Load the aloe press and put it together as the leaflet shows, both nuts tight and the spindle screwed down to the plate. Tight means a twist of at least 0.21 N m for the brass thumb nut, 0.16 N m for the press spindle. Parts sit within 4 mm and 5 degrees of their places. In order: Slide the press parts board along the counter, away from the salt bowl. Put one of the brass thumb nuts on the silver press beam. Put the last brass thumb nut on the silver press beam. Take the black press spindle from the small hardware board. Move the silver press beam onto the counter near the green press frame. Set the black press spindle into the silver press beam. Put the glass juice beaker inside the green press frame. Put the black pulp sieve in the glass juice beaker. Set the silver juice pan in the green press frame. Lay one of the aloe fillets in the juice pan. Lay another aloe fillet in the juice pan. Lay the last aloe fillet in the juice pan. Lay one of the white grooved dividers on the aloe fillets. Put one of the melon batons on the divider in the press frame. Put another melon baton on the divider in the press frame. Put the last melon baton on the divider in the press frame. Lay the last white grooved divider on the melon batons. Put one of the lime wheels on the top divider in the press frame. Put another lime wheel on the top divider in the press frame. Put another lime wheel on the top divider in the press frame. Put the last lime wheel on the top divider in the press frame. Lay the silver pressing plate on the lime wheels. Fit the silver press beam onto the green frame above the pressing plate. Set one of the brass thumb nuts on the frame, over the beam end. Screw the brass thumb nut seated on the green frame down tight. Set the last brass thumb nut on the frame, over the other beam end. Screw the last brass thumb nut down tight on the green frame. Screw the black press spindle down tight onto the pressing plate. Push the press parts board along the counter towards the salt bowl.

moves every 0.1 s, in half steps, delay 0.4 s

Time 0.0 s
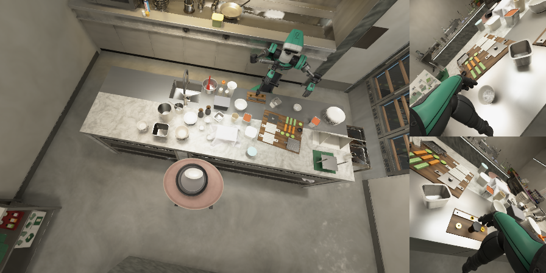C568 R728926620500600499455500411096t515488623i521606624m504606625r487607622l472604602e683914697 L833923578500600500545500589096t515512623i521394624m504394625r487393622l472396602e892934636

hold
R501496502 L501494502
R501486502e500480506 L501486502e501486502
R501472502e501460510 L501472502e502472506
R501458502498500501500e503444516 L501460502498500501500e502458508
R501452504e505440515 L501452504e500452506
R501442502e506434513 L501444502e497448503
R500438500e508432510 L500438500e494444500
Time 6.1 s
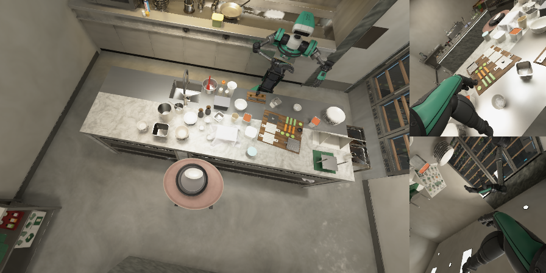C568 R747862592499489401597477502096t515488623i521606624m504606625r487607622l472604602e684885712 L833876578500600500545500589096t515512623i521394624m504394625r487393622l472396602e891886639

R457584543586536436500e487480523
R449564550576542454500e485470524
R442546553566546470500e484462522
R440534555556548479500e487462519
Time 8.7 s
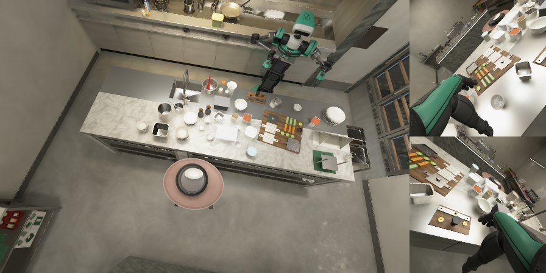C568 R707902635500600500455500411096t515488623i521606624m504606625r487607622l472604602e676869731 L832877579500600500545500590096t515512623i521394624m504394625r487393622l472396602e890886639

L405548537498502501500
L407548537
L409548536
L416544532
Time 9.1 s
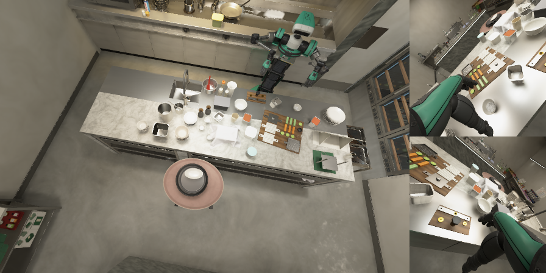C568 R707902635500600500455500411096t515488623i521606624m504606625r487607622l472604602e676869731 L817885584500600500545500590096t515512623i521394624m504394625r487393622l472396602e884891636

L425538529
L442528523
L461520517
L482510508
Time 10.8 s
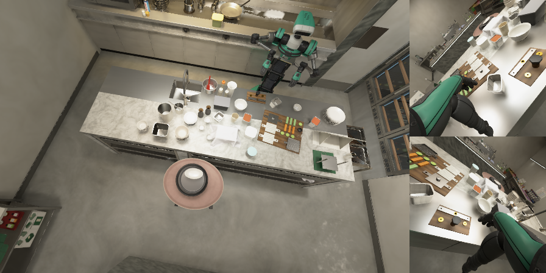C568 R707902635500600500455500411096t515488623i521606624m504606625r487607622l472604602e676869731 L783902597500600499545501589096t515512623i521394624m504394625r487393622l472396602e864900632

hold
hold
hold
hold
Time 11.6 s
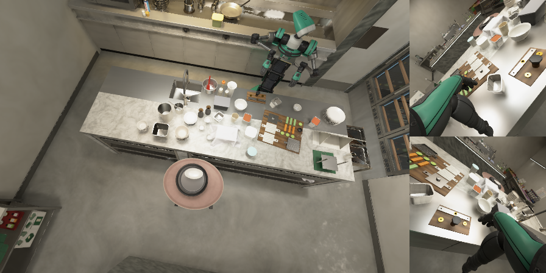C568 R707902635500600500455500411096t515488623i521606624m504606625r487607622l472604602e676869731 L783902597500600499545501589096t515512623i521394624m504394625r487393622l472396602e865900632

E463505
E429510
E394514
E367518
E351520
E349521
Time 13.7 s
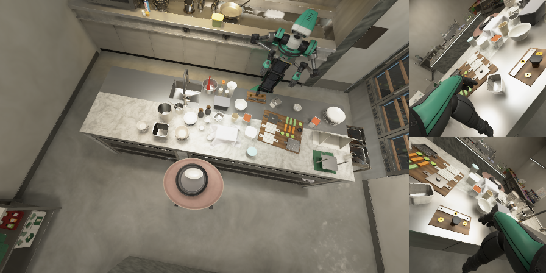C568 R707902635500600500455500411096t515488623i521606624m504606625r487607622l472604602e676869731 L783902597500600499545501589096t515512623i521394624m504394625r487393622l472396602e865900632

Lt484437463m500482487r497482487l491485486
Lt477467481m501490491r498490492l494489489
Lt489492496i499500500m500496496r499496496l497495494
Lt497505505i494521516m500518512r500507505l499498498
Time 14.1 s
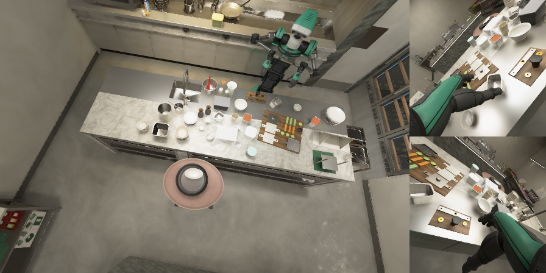C568 R707902635500600500455500411096t515488623i521606624m504606625r487607622l472604602e676869731 L783902597500600499545501589075t573460612i524372612m504370620r486379617l470394601e864900632

Lt495520512i491553526m499572518r502544518l501519511
Lt485533511i493576518m501599484r505586500l509559508
Lt472542501i497561506m503577455r506583462l515575480
Lt471538493m502532456r505548447l512553458
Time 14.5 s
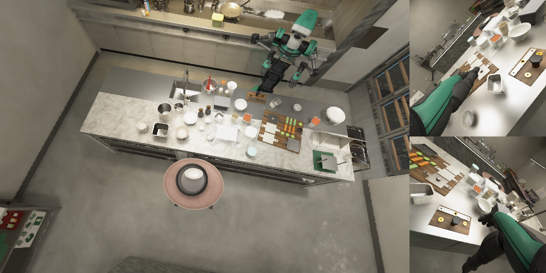C568 R707902635500600500455500411096t515488623i521606624m504606625r487607622l472604602e676869731 L783902597500600499545501589027t559399576i525363605m504350606r483360603l462382591e864900632

Lt480524494i501511498r502513465l509517463
Lm500501493
Lt497503498r500500497l501500495
Rt505503501i500502499 Lt498502498i500505498r500500499l500500498
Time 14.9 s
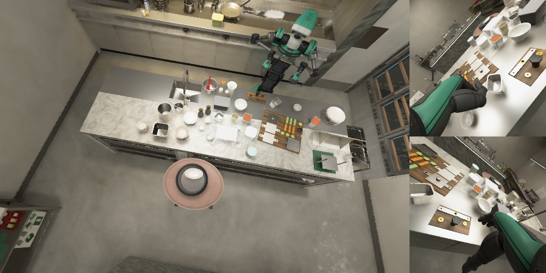C568 R707902635500600500455500411096t515488623i521606624m504606625r487607622l472604602e676869731 L783902597500600499545501589000t536438586i516441627m506455587r489455588l472455587e865900632

Rt534524502i501513494m500508499r500503499 Ll500500499
Rt556554489i503523488m500520496r499512496l498504497 Li500503499
Rt551579468i505533476m500538484r497524488l494507495
Rt513586454i504524481m500535480r496527484l491513489
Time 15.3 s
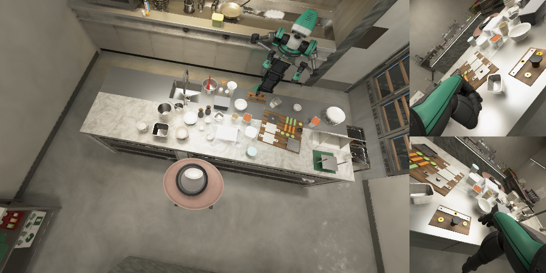C568 R707902635500600500455500411096t515488623i521606624m504606625r487607622l472604602e676869731 L783902597500600499545501589000t522455581i517448626m506457574r490460567l478461560e865900632

Rt484563462i503515486m501518487l491515486
Ri501506494m501509491r498510492l494511490
Rt490508496i499498501m500503496r499504496
Rt497495505i493477519m499481514r500493505
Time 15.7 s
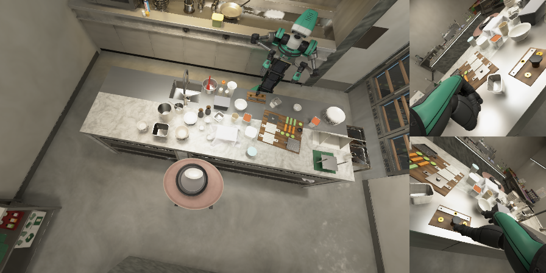C568 R707902635500600500455500411065t579555604i525633609m504638615r485626613l468607600e676869731 L783902597500600499545501589000t521456580i517452625m506457574r490460566l478461560e865900632

Rt495480511i491445528m499431520r502455518l502479513
Rt484467511i493421519m501402488r505413499l510438511
Rt472458501i498433505m502422458r506416461l515424481
Rt473464494m502465458r505452451l511448459
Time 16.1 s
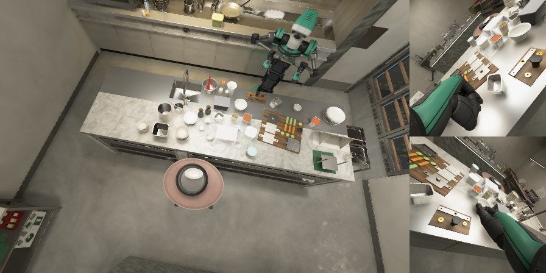C568 R707902635500600500455500411029t559600577i525638603m504651604r483640603l461620589e676869731 L783902597500600499545501589000t521456580i517452625m506457574r490460566l478461560e865900632

Rt482477495l509483463
Rt490489496i500497499m501498493
Rt497498498i500498500m501500494r500500494l501500495
R500490500t497498498i500498499m500500496l500500498 L500490500
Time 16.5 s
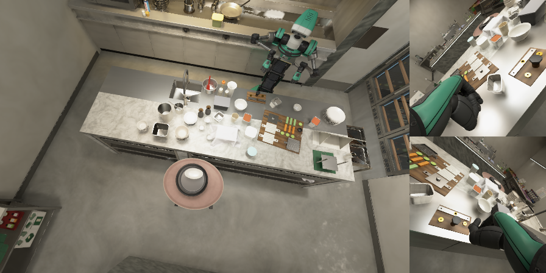C568 R707902635500600500455500411000t542569588i516561628m505551599r488552601l469556598e676869731 L783902597500600499545501589000t521456580i517452625m506457574r490460566l478461560e865900632

R500476500i500499500 L500474500
R500454500 L501450497
R501434497r500500499 L500430496e484454475
R505428485497492499500 L497428476497502502500e491446475
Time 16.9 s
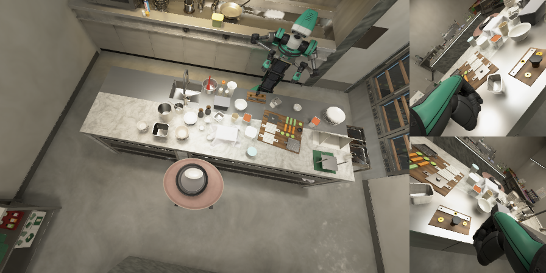C568 R707902635500600500455500411000t523546581i517549625m506544575r490540568l478539560e676869731 L783902597500600499545501589000t521456580i517452625m506457574r490460566l478461560e865900632

R513440468493476500500 L494442445488506507500e498462485
R517458449487460501500 L490462417483510511500e504482495
R522480434482448502500 L488484403479512511500
R523496428479444501500 L488498403479512511500e503514505
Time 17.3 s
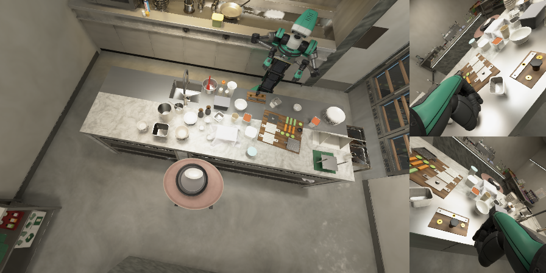C568 R707892634500600499455499410000t521544580i517547624m506543575r490540566l478539560e676867730 L783892596500600499545501589000t521456580i517452625m506457574r490460566l478461560e862896629

R524502426477442501500 L489502412480510513500e496518505
R522502429478446499500 L490502428483508511500
R519502436481450500500 L493502448486506509500
R516500450484460501500e511512472 L495502470492504505500
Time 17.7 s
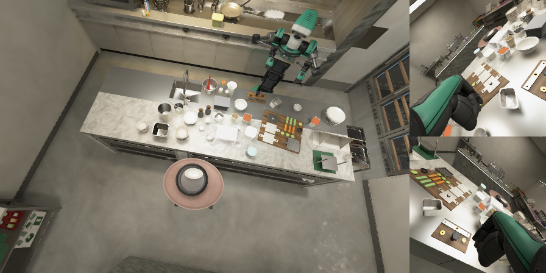C568 R711885624500600491483491402000t521544580i517547624m506543575r490540566l478539560e677866725 L780885579493599488551514585000t521456580i517452625m506457574r490460566l478461560e862890627

R511502465487472501500e506508484 L499500487
R508500479490482499500
R504504491
hold
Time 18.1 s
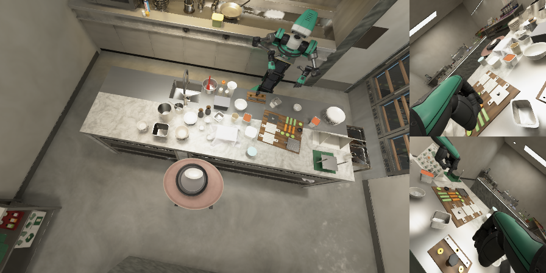C568 R715885610506598479519478404000t521544580i517547624m506543575r490540566l478539560e679870719 L778885566486597479554525580000t521456580i517452625m506457574r490460566l478461560e861892627

hold
hold
hold
B503500503
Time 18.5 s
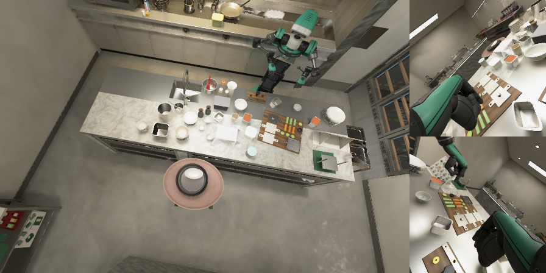C568 R717886605508596475529474408000t521544580i517547624m506543575r490540566l478539560e680871716 L778885565485597479554526580000t521456580i517452625m506457574r490460566l478461560e861893627

B509500507
B516501513
B522502518
B527502523
L499504491500500500500 B532502526
B536503529
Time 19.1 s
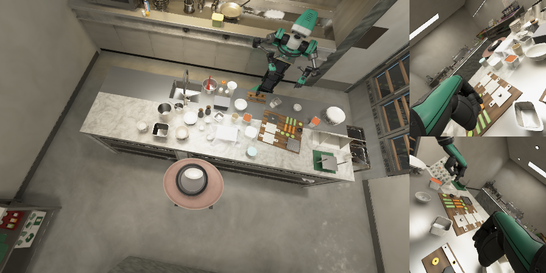C568 R717885604508596474530473408000t521544580i517547624m506543575r490540566l478539560e680871714 L779885564485596478553527580000t521456580i517452625m506457574r490460566l478461560e861893627

B539503531
B539503533
B539503533
B538503532
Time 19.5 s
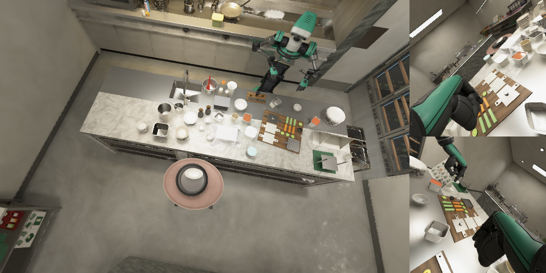C568 R720886589510596475535473410000t521544580i517547624m506543575r490540566l478539560e676871698 L784885553487596477548526583000t521456580i517452625m506457574r490460566l478461560e863893621

B537503530
R501498502 B533502527
B528502523
B522501518
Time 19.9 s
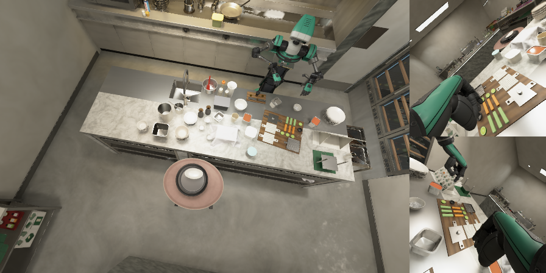C568 R727886568512596476543473414000t521544580i517547624m506543575r490540566l478539560e674871672 L794885538489596476541527587000t521456580i517452625m506457574r490460566l478461560e866893613

B516501513
L501496508 B509500508
hold
hold
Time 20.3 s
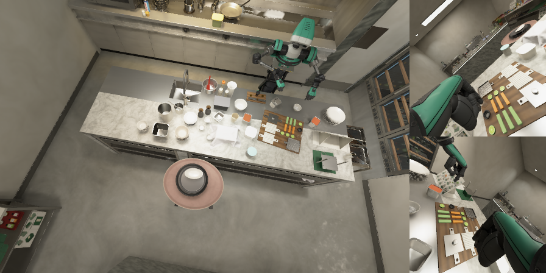C568 R734886550514596478549474417000t521544580i517547624m506543575r490540566l478539560e673871650 L803886525491596475534526590000t521456580i517452625m506457574r490460566l478461560e869893606

hold
hold
hold
hold
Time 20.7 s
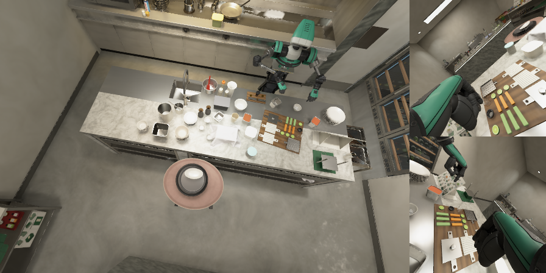C568 R736886545515596478552474418000t521544580i517547624m506543575r490540566l478539560e673871643 L806886521491596475532526591000t521456580i517452625m506457574r490460566l478461560e870893604

hold
hold
hold
R501500502 L501500502
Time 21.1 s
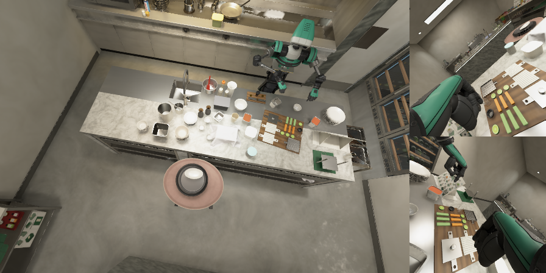C568 R736885545514596478552473419000t521544580i517547624m506543575r490540566l478539560e673871643 L806885522491596475532527591000t521456580i517452625m506457574r490460566l478461560e870893604

R500508500e503518497 L500508500e496512499
R500518500e505536494 L500518500e494524500
R500530500e506552494 L500530500e493538498
R500538500e506560492 L500538500e493546498
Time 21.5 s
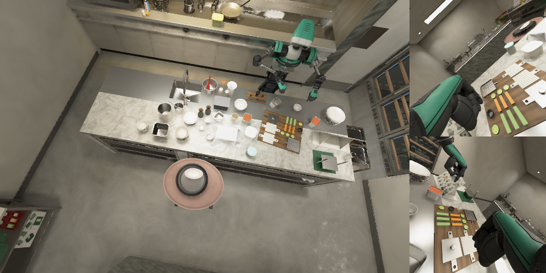C568 R736886545515596478551473418000t521544580i517547624m506543575r490540566l478539560e673871643 L806885522491596475532527591000t521456580i517452625m506457574r490460566l478461560e870893604

R500546500e505566494 L500548500e493554498
R502554499e505568494 L499554498e496556499
R500552500e503564495 L500552500e496554499
R500544500e503556495 L498544501e497550497
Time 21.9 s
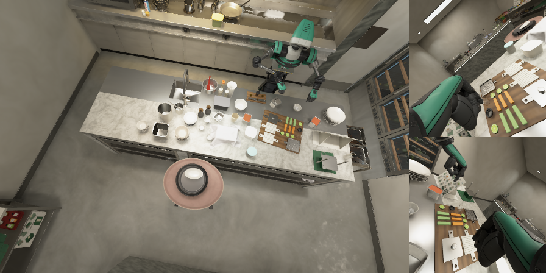C568 R736889545515596478551473418000t521544580i517547624m506543575r490540566l478539560e673877643 L806889522491596475532527591000t521456580i517452625m506457574r490460566l478461560e870897604

R500538500e502552493 L498538501e496546495
R500542500e502554493 L500540500e496548495
R500544500e502556493 L500544500e496550495
R500542500e502554493 L500544500e496550495
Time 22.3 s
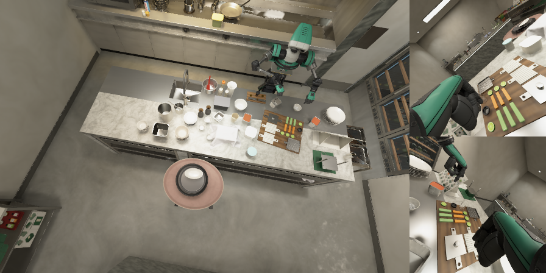C568 R736900545515596478551474418000t521544580i517547624m506543575r490540566l478539560e674890642 L806900522491596475532526591000t521456580i517452625m506457574r490460566l478461560e869908604

R502542499e500552494 L500542500502500499500e498548492
R500544500e500554492 L502542499e498548492
R500546500e500558492 L502546499e498552494
R500544500e501556491 L500544500e498552494
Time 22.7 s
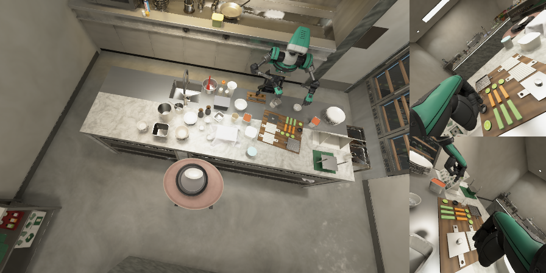C568 R736908545515596478551473418000t521544580i517547624m506543575r490540566l478539560e674901641 L806908522491596475532527591000t521456580i517452625m506457574r490460566l478461560e868918603

R502546499502500499500e500554492 L498546501e498552494
R500544500e500554492 L500542500e498550492
R500544500e500554492 L500546500e498552494
R500540500e498552492 L500540500e500548492
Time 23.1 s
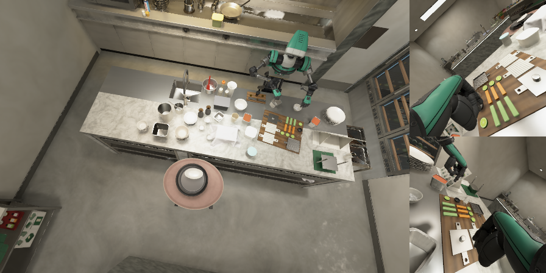C568 R736918545515596478551473418000t521544580i517547624m506543575r490540566l478539560e674913639 L806917521491597476532526591000t521456580i517452625m506457574r490460566l478461560e868928602

R500544500e498556492 L500544500e500552492
R500544500e497558490 L500544500e499552490
R500546500e499560490 L500546500e497554490
R500542500e499556490 L500542500e499552490
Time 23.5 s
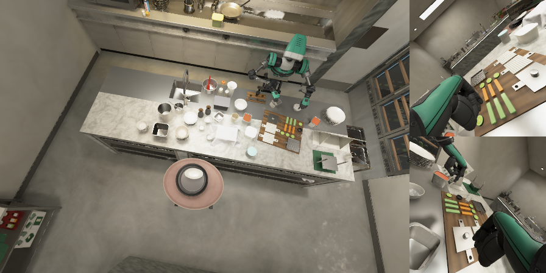C568 R736927545515597478551474418000t521544580i517547624m506543575r490540566l478539560e674924638 L806926521491597476532526591000t521456580i517452625m506457574r490460566l478461560e867939600

R501542502e499556490 L500540500e499552490
R501542502e499558490 L501542502e499554490
R501540502e498558488 L501540502e496554489
R501534502e500556485 L501532502e495550485
